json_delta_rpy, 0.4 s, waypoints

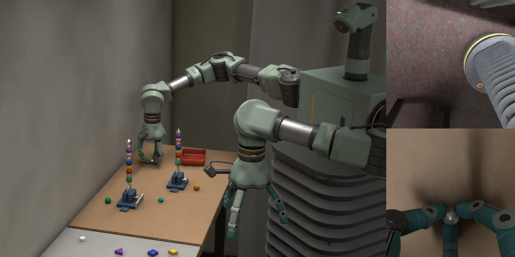R 332 -631 14, 0 0 -100, 14 -99 0, 14, tips 0 -15 146, 14 8 146, -13 7 146. L 495 170 202, 0 0 -100, 0 -100 0, 142, tips 0 82 147, 71 -41 147, -71 -41 147. Base. Camera 1225 1135 844, -49 -81 -34, -86 51 2

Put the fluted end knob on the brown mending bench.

{"right": {"position": {"x": 0.6, "y": -0.4, "z": 23.5}, "rotation": {"roll": 0.1, "pitch": 0.1, "yaw": -0.4}, "grip": 0.20, "thumb": {"thumb_x": 0.0, "thumb_y": -7.8, "thumb_z": 0.5}, "index": {"index_x": 6.8, "index_y": 4.4, "index_z": 0.5}, "middle": {"middle_x": -7.3, "middle_y": 4.8, "middle_z": 0.5}}, "left": {"position": {"x": 0.3, "y": -0.6, "z": 0.0}}, "base": {"forward": 0.1, "left": 0.2, "turn_left": 0.0}}
